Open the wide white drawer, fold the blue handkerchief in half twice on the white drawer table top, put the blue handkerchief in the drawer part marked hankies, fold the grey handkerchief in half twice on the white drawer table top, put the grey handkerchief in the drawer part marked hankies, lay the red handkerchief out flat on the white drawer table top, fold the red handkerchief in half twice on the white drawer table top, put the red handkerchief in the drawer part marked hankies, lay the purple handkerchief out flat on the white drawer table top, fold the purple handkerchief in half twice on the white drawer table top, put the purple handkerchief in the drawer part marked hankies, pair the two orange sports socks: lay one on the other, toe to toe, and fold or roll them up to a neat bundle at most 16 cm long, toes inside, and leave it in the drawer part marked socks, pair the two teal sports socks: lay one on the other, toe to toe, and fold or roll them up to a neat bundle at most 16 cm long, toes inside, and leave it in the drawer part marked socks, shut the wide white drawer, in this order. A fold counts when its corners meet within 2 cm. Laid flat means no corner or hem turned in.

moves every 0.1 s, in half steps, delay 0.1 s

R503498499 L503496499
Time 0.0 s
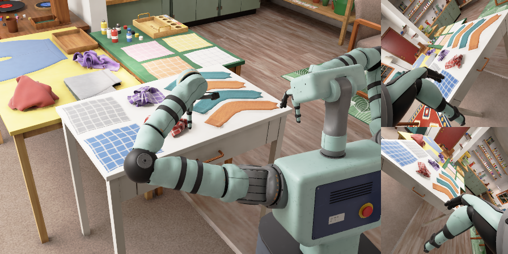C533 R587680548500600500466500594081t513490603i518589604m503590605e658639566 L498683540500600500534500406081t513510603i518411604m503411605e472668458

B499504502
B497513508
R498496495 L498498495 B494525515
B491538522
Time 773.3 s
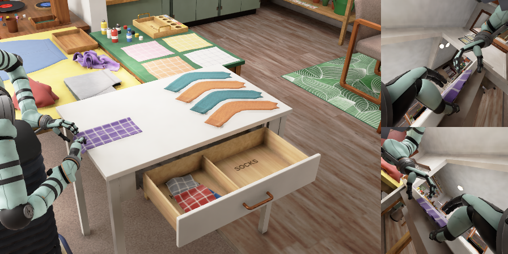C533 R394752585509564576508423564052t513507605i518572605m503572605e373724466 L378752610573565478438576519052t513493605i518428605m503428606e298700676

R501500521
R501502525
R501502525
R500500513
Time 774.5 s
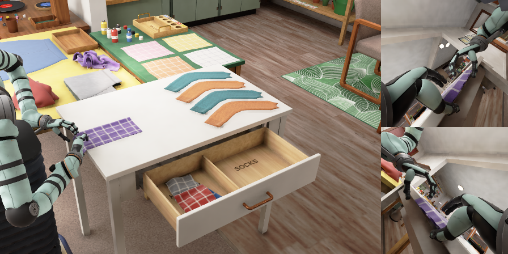C533 R395752591509564576508423564047t513509605i518568605m503569605e375726471 L378751610573565478438576519052t513493605i518428605m503428606e298700676

R497500492t500504500i500495500m500495500
R496500494t500504500i500495500m500495500
R496500494t500504500i500495500m500495500
R497500492t500504500i500495500m500495500
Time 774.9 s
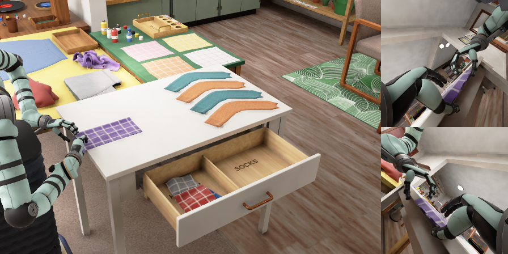C533 R394751590509564576508423564035t513514605i518562605m503562605e375725470 L378751610573565478438576519052t513493605i518428605m503428606e298700676

R497500492t500505500i500495500m500495500
R496500494t500505500i500495500m500495500
R496500494t500505500i500495500m500495500
R496500494t500505500i500495500m500495500
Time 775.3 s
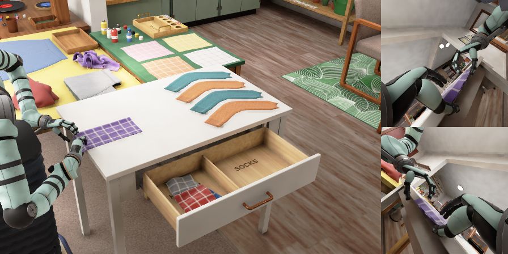C533 R394751588509564576508423564025t513519605i518556605m503557605e375725469 L378751610573565478438576519052t513493605i518428605m503428606e298700676

R496498494t500506500i500495500m500495500
R497498492t500506500i500495500m500494500
R497500492t500506500i500495500m500494500
R496500494t500506500i500495500m500494500
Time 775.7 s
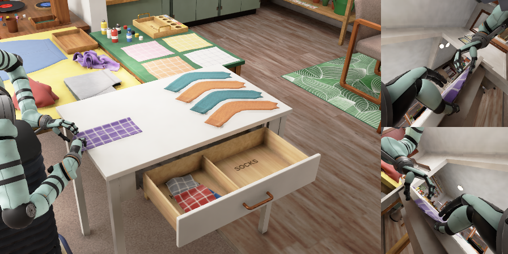C533 R394750587509564576508423564012t513525605i518550605m503550606e374724468 L378751610573565478438576519052t513493605i518428605m503428606e298700676

Rt500506500i500494500m500494500
Rt500506500i500494500m500494500
Rt500506499i500494499m500494499
Rt500507499i500493498m500493499
